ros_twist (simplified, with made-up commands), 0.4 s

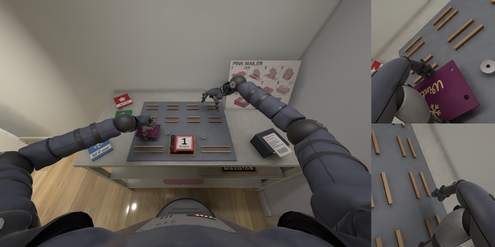R 680 -151 90, 1 1 -100, 71 70 1, 96, tips 15 -9 124, 24 102 126, 6 102 125, -10 40 66, -21 39 59. L 520 207 52, 1 0 -100, -100 9 -1, 86, tips 15 3 124, 24 -97 125, 6 -98 125, -10 -41 58, -21 -40 53. Base. Head 0 52. Camera 126 0 616, 61 0 -79, 0 -100 0

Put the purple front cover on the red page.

right_twist: {linear: {x: 0.000, y: 0.000, z: 0.000}, angular: {x: 0.00, y: 0.00, z: 0.00}}
right_gripper: {position: 0.096}
right_thumb: {thumb_x: 0.000, thumb_y: 0.000, thumb_z: 0.000}
right_index: {index_x: 0.000, index_y: 0.000, index_z: 0.000}
right_middle: {middle_x: 0.000, middle_y: 0.000, middle_z: 0.000}
right_ring: {ring_x: 0.000, ring_y: 0.000, ring_z: 0.000}
right_little: {little_x: 0.000, little_y: 0.000, little_z: 0.000}
left_twist: {linear: {x: -0.042, y: -0.098, z: 0.084}, angular: {x: 0.01, y: 0.02, z: -1.61}}
left_gripper: {position: 0.071}
left_thumb: {thumb_x: 0.000, thumb_y: 0.000, thumb_z: 0.000}
left_index: {index_x: 0.000, index_y: 0.000, index_z: 0.000}
left_middle: {middle_x: 0.000, middle_y: 0.000, middle_z: 0.000}
left_ring: {ring_x: 0.000, ring_y: -0.002, ring_z: -0.003}
left_little: {little_x: 0.000, little_y: 0.000, little_z: 0.000}
cmd_vel: {linear: {x: 0.000, y: 0.000}, angular: {z: 0.000}}
head: {pan: 0.00, tilt: 0.00}
